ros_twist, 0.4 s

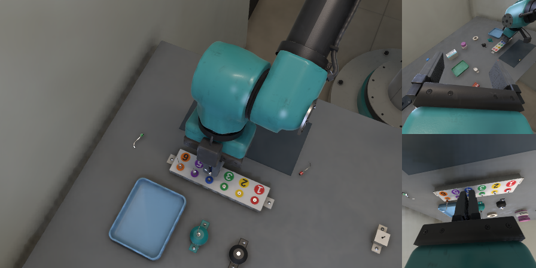R 864 9 45, 25 15 -96, -52 85 0, 4. L 559 246 293, 97 -7 -24, -17 -89 -42, 94. Camera 968 188 656, -17 -35 -92, -83 55 -6

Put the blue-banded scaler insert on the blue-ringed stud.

right_twist: {linear: {x: 0.003, y: 0.002, z: -0.004}, angular: {x: 0.00, y: 0.00, z: 0.00}}
right_gripper: {position: 0.000}
left_twist: {linear: {x: 0.000, y: 0.000, z: 0.000}, angular: {x: 0.00, y: 0.00, z: 0.00}}
left_gripper: {position: 0.094}
